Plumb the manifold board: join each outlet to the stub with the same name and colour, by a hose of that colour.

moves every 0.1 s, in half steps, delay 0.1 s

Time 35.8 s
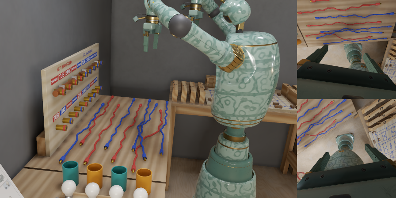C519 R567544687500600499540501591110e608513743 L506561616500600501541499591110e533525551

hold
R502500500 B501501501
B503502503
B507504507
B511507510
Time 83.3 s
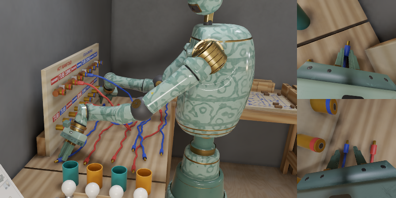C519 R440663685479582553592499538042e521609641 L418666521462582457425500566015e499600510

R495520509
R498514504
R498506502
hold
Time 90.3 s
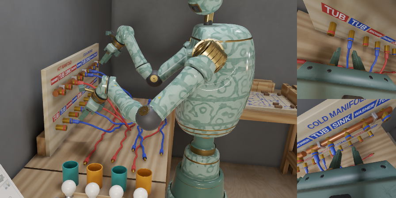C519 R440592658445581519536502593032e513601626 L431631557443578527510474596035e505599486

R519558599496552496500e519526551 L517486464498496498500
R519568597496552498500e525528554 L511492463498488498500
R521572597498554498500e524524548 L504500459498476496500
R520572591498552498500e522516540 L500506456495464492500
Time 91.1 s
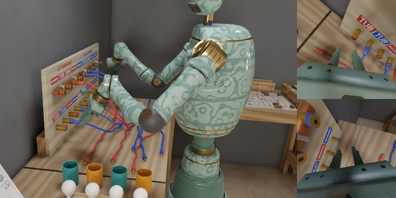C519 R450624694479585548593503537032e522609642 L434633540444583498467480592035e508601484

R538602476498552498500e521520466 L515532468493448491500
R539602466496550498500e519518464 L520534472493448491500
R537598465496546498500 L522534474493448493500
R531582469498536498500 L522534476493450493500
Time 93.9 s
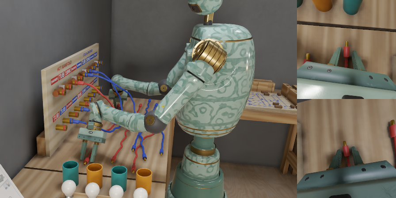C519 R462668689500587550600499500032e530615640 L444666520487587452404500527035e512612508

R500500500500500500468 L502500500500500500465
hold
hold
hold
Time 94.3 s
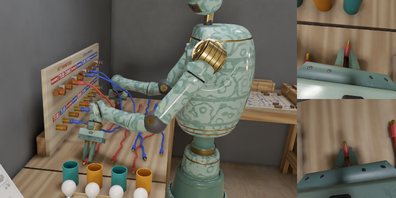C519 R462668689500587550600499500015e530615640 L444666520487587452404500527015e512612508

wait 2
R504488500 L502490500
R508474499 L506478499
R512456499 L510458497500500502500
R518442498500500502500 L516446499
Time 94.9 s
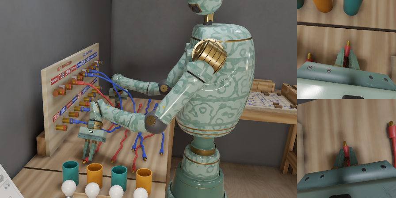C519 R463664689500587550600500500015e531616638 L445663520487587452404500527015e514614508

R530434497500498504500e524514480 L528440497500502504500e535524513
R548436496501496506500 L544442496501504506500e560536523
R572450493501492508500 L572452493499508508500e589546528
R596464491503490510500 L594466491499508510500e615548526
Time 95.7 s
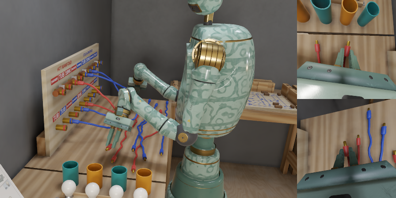C519 R493647686484585550599512510015e566627631 L475647517471585456407487536015e554627510

R602484473501492506500e629496502 L603486503498522504500e601490443
R578484457498490504500e606488498 L574490515498530500500
R538484430496486502500e573488489 L519494532496538498500
R504484407496480502500e543490490 L466496543495546494500
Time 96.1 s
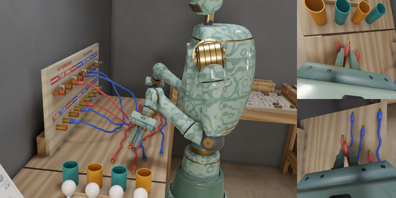C519 R512643679477584548597517517015e588625630 L493644518461584461416485552015e568625499

R476484388494472503500e519496490 L416498548495550494500
R461484377492466505500e501500494 L390496548495552494500
R454480374492464505500e486504495 L380492545493554495500
R454478374492464505500e474506496 L377488543495554494500
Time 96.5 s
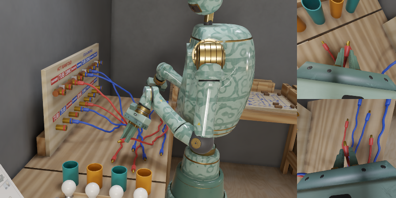C519 R507639656465585540591521535015e589625628 L475643528452584473439491579015e546624495

R449474376492462505500e456508498 L377484541495554494500
R443468383492462505500e436510502 L379480541495552494500
R436458391492462505500e412510504 L379478539495552494500
R430448398492462505500e397504497 L385480539498552496500
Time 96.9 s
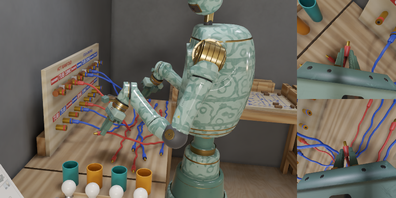C519 R497633634455585527580525554015e582626628 L453640536449585486468496595015e527617493

R427444400492462505500e387496494 L401490533498548496500
R425442400492464505500e385488490 L423504531498542496500
R425440402492464505500e386480486 L452518526498530498500
R425440402492462505500e392470482 L474526520498520500500
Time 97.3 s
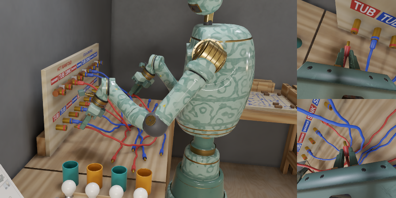C519 R482622614447584511563530572015e560626627 L432638543450586501501499600015e511607493

R427440402492462505500e400464477 L489522511500510500500
R427438402493462507500e405458474 L497512506
R427438402493462507500e410452478 L500504502
R427438402493462507500e409444490
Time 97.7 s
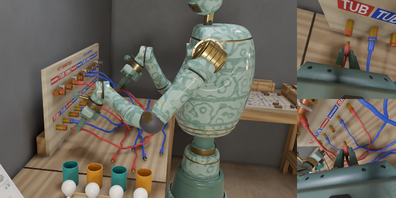C519 R464608592444582490538537585015e534616621 L429643546450587505510500599015e509606494

R425448404493464507500e401436519
R419460409494468505500e408432526
R412482420494474505500
R409498430494482503500
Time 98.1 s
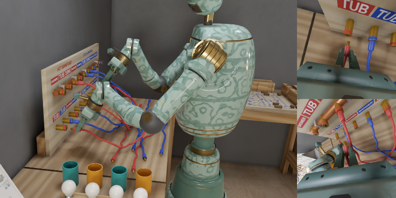C519 R450599575445580475518540590015e519606623 L429643546450587505510500600015e509606494

R415512447496490502500
R428518464
R452518482
R473514494
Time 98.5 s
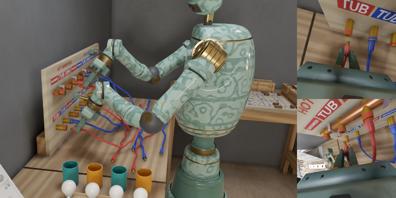C519 R432602563447579469509542590015e509593621 L429643546450587505510500600015e509606494

R490508499
hold
R500500500
hold
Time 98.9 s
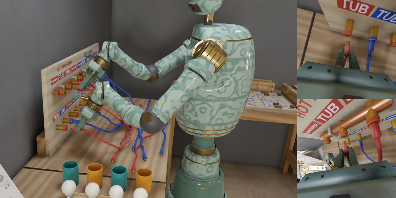C519 R430603562447578468509543590015e508593621 L429643546450587505510500600015e509606494

hold
hold
hold
hold
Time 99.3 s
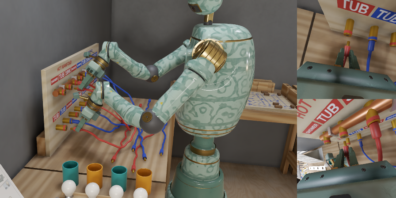C519 R429603562447578469509543590015e508593621 L429643546450587505510500600015e509606494

hold
hold
hold
hold
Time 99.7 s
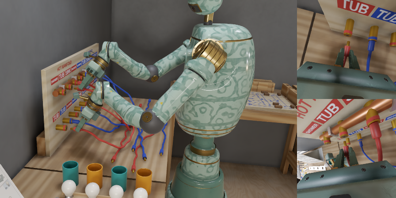C519 R429603562447578469509543590015e508593621 L429643546450587505510500600015e509606494

hold
hold
hold
R500498502 L500498498
R500496502500500502500 L498496496500500502500
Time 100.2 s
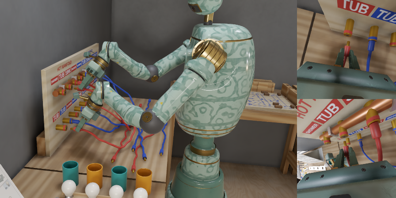C519 R429603562447578469509543590015e508593621 L429643546450587505510500599015e509606494

R498496504 L495494494
R496496504 L493492495498500504500
R492496505 L491494495
R490496505500502502500 L490496497
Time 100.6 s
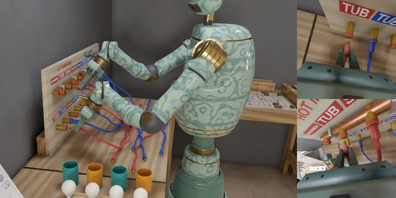C519 R428602563446578469509543590015e508592622 L427642545448585505510500600015e508606494

R488498503 L486498499
R486500501 L484500499
R484502501 L484502501
R482502502 L484502501
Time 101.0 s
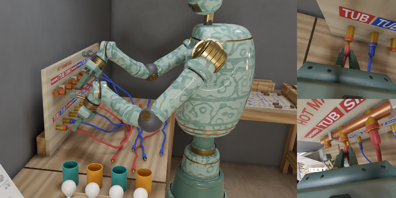C519 R426603564445578469509542590015e507591622 L424642545448586505510500600015e507605495

R480502502 L482500502
R476502502 L476500500
R472502503500500500500 L470500501
R468502505 L470502501
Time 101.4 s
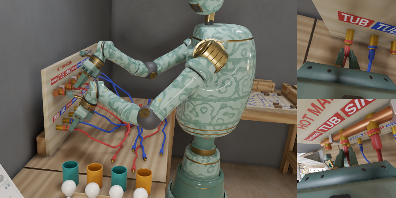C519 R424602564446578469509542590015e505588621 L422642545449586505510501599015e505603497

R462504505 L462502499
R460504506 L458504498
hold
R472504505 L468504497
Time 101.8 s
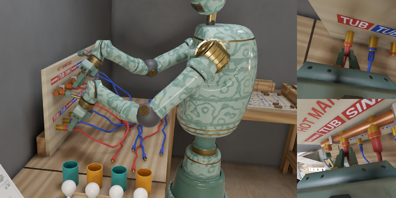C519 R422602564448579468509542590015e504586621 L421642545450587505510500599015e503602499

R484504501 L480502498
R498502500 L494502499
R502502498 L500502498
R504502498 L504500500
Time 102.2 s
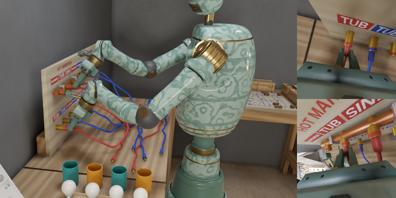C519 R422602564446578469509542590015e505588621 L421642545449586505510500600015e504603497

L504500500
R502502500
hold
hold
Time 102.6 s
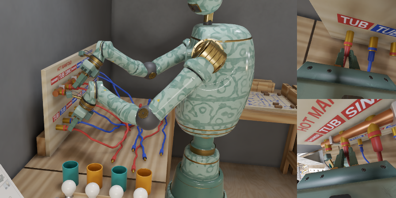C519 R422603564445578469509542590015e505589621 L421642545448585505510500600015e505604497

R502500500500500500517 L502500500500500500517
R500498500 L502498500
R504490504 L504490500
R511480507 L508480499
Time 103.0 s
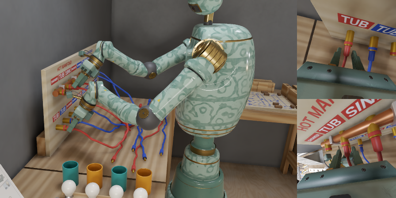C519 R422602564445578469509542590032e506589621 L421642545448586505510500600032e505604497

R522466518 L518468496
R531456529e500508518 L527460491500500500503
R538450547 L531458483
R540450567 L532464477
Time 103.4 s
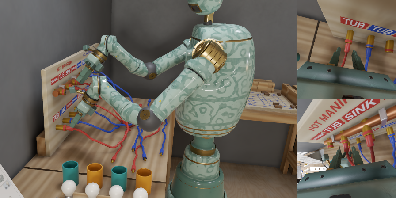C519 R428594570445578469509543590032e506591625 L426634543448585505510500600035e507604493

R540460585 L532470471
R539474599 L531476465
R536486609502500500500 L533480461
R532496612 L533480463
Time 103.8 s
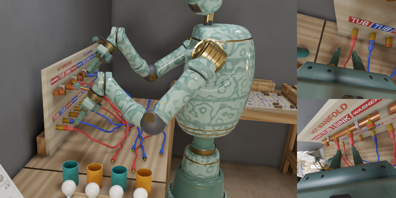C519 R435588587445577468509543590032e508595631 L431629537448585505510500600035e509604488

R530500614 L533482465
R530500614 L533484469
R530500614502502500500 L538490474
R530500614502504498500e529510576 L542496480
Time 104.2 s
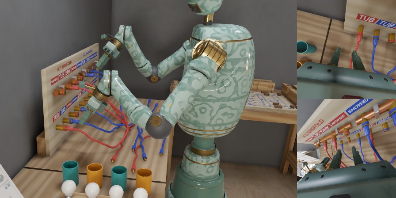C519 R442587613445577469509543590032e514601650 L439625530448585505510500600035e516604478

R531500616502512498500e531504576 L547506486
R531502618504522496500e534498581 L551510491
R531506616503534494500e539486599 L551510491500496500500
R532512612503544492500e545484594 L551510491500488500500
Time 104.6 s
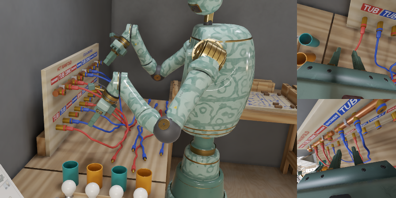C519 R449588637443579479524541588032e522601667 L450627527448585504509500600035e523604472

R537528601505550491500e551496572 L549512491502478502500
R544546588505552491500e556512547 L549512491504468502500
R549568574505552491500e565528530 L551512487504458504500
R552582564505552491500e570536516 L549510488504450504500
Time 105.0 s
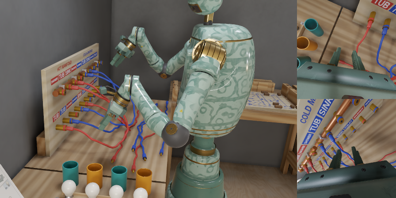C519 R458597656444583503557536574032e534603678 L460629525447584495487498599035e530609473

R553588557505550491500e571538506 L545514492505448506500
R555590557505550491500e570536500 L540518496505446506500
R557590557503552492500 L530526503504446504500
R557590557503552492500 L521534510504448504500e527540574
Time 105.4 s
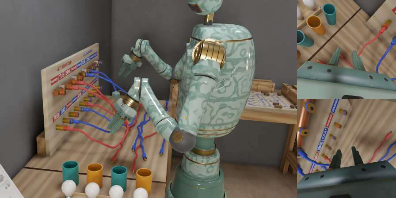C519 R468614667453585522579530553032e546609679 L468632523448583480455494589035e536615480

R557590557505552491500e560530480 L514540517505448506500e521532572
R557590555505552491500 L508544519505448506500e519528579
R559590553505552491500 L506546522507448505500e524528590
R559590553505552491500 L508544521507450505500e529522596
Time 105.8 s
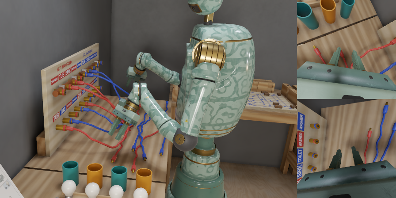C519 R481633679470586540595524521032e559615676 L470641527457583465426489566035e541623496

R557586549503546492500 L508542521504454504500e529516594
R550576546503540494500 L508538519504460504500e524508582
R539558535504530496500e525510486 L505530516502470504500e515502559
R528540524502518498500e519508486 L503520512502482502500e509500535
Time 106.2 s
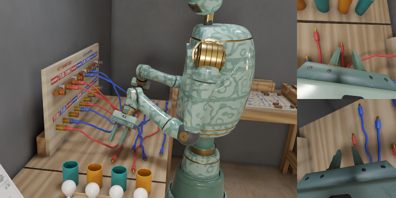C519 R493650689489586550598518490032e568617674 L472650531468584456409485538035e546626515

R515520511e510504495 L503510506500492502500e506500520
R506508503500502500500e504500500 Le507500511
R500500500e498500500 L500500500500500500500
hold
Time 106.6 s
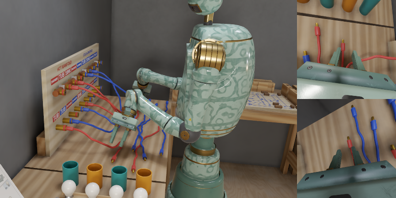C519 R495654691492586551597518485032e570618672 L472652532470583454407484533035e548626521

hold
hold
R503508506499498492500 L502510496499500492500
R505520512500496482500 L501524492499498484500
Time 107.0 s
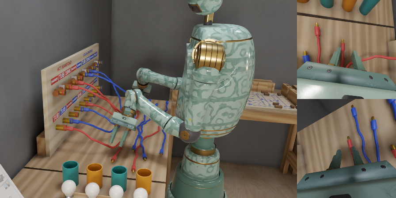C519 R496655691494586551598516485032e570618673 L472653532471584454407486533035e548626521

R508536517500496476500 L501538486500496478500
R508546521498496476500 L499546484500498478500
R506542522499498484500 L499542484499498486500
R506534518499498494500e496488518 L499534486
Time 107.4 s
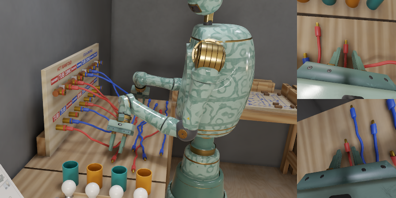C519 R497663695506586550599500488032e566617673 L472662529484587453405500531035e545626523

R503526512 L499526490
R503520508 L497520492
R500512502 L498510496
R500504502 L500504498
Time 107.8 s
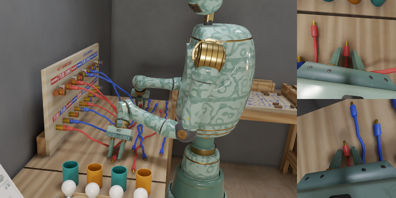C519 R497668697506586550599500488032e566616676 L472666527485587452405500531035e544626520

hold
hold
R500498500500500500468 L500498500500500500465
hold
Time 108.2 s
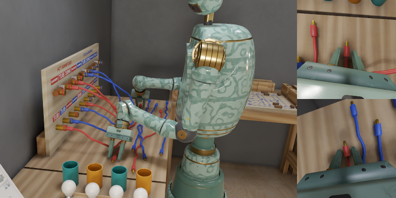C519 R497668697506586550599500488016e566616676 L472666527484587452405500531020e544626520

hold
hold
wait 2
R504490500 L504490500e499500494
R506476499 L506478499500502502500e506502497
